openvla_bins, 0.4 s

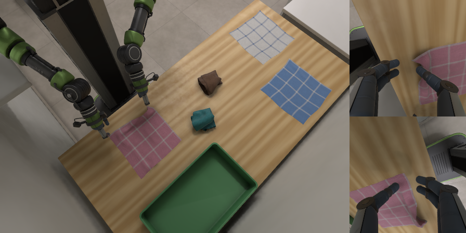R -306 55 944, 9 41 91, -38 -83 41, 35, tips 0 -26 145, 12 25 146, -12 25 147. L -142 -84 994, 2 44 90, 40 82 -42, 34, tips 0 26 145, 12 -25 146, -12 -25 147. Base. Camera 1750, 1 -33 -94

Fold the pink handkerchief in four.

127 124 116 140 115 133 70 128 128 128 128 128 128 128 128 128 125 126 116 145 107 89 71 128 128 128 128 128 128 128 128 128 128 128 128
